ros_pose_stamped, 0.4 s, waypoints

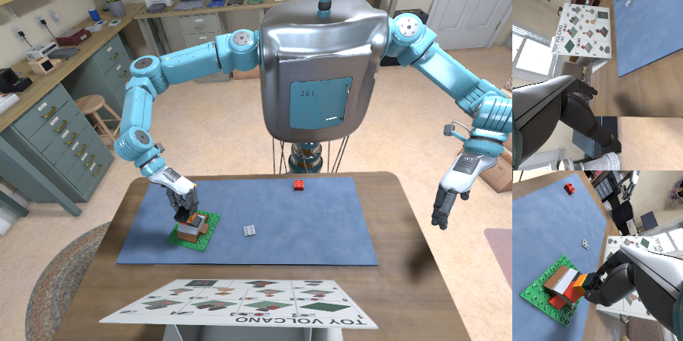R 492 -430 116, 27 -9 -96, 32 95 0, 18, tips 15 24 124, 15 68 125, 6 45 63. L 561 241 156, 28 20 -94, -57 82 0, 96, tips 15 12 123, 21 -106 124, 4 -106 125. Base. Camera 884 -182 685, -68 -6 -73, 1 100 -9
right_pose: {position: {x: 0.4915, y: -0.4303, z: 0.1157}, orientation: {x: 0.160, y: 0.976, z: -0.025, w: 0.143}}
right_gripper: {position: 0.0175}
right_thumb: {thumb_x: 0.0146, thumb_y: 0.0239, thumb_z: 0.1243}
right_index: {index_x: 0.0146, index_y: 0.0682, index_z: 0.1254}
right_middle: {middle_x: 0.0065, middle_y: 0.0446, middle_z: 0.0626}
left_pose: {position: {x: 0.5606, y: 0.2412, z: 0.1561}, orientation: {x: -0.296, y: 0.939, z: 0.053, w: 0.167}}
left_gripper: {position: 0.0960}
left_thumb: {thumb_x: 0.0152, thumb_y: 0.0119, thumb_z: 0.1231}
left_index: {index_x: 0.0212, index_y: -0.1056, index_z: 0.1243}
left_middle: {middle_x: 0.0041, middle_y: -0.1061, middle_z: 0.1253}
base: {forward: 0.0000, left: 0.0000, turn_left: 0.000}

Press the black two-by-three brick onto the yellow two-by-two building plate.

right_pose: {position: {x: 0.4925, y: -0.4267, z: 0.1294}, orientation: {x: 0.161, y: 0.976, z: -0.025, w: 0.145}}
right_gripper: {position: 0.0301}
right_thumb: {thumb_x: 0.0150, thumb_y: 0.0164, thumb_z: 0.1242}
right_index: {index_x: 0.0156, index_y: 0.0778, index_z: 0.1254}
right_middle: {middle_x: 0.0065, middle_y: 0.0436, middle_z: 0.0686}
left_pose: {position: {x: 0.5610, y: 0.2412, z: 0.1564}, orientation: {x: -0.296, y: 0.939, z: 0.053, w: 0.167}}
base: {forward: 0.0001, left: 0.0000, turn_left: 0.000}
